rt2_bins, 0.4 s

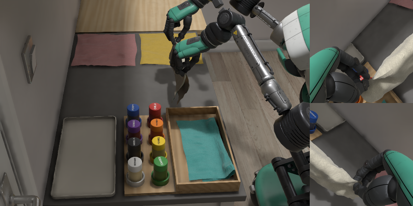R 619 -170 186, 7 2 -100, 98 18 7, 0, tips 18 44 122, 24 58 125, 6 55 125, -10 43 56, -22 42 51. L 618 24 188, 7 -2 -100, -97 25 -7, 0, tips 18 -46 121, 24 -58 126, 5 -49 122, -10 -43 56, -22 -41 51. Base. Camera 779 1009 863, -6 -78 -63, -100 7 1

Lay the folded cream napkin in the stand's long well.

0 131 190 133 128 128 128 255 128 128 128 128 128 128 128 128 128 128 128 128 128 128 128 130 190 133 128 128 128 255 128 128 128 128 128 128 128 128 128 128 128 128 128 128 128 128 128 128
